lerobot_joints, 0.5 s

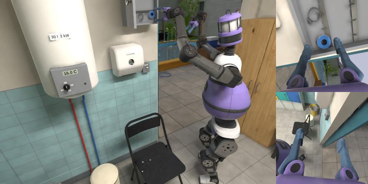R joints 114 59 -42 103 -72 102 25, 381 -282 1454, 62 48 -63, 58 -82 -5, 100. L joints 117 4 -50 62 -133 61 122, 608 -23 1619, 89 -46 0, 0 0 100, 68. Torso joints 280. Camera 318 1326 1622, 30 -84 -45, -95 -31 -6
{"right_j1.pos": 114.4, "right_j2.pos": 58.8, "right_j3.pos": -41.7, "right_j4.pos": 102.9, "right_j5.pos": -71.8, "right_j6.pos": 102.4, "right_j7.pos": 25.2, "right_grip.pos": 100, "left_j1.pos": 116.8, "left_j2.pos": 4.1, "left_j3.pos": -49.6, "left_j4.pos": 61.9, "left_j5.pos": -133.5, "left_j6.pos": 61.5, "left_j7.pos": 122.2, "left_grip.pos": 68, "t1.pos": 280.0}

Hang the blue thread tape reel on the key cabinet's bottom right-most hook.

{"right_j1.pos": 114.4, "right_j2.pos": 58.8, "right_j3.pos": -41.7, "right_j4.pos": 102.9, "right_j5.pos": -71.8, "right_j6.pos": 102.5, "right_j7.pos": 25.2, "right_grip.pos": 100, "left_j1.pos": 114.1, "left_j2.pos": 12.8, "left_j3.pos": -47.5, "left_j4.pos": 79.6, "left_j5.pos": -132.4, "left_j6.pos": 70.1, "left_j7.pos": 127.5, "left_grip.pos": 68, "t1.pos": 280.0}
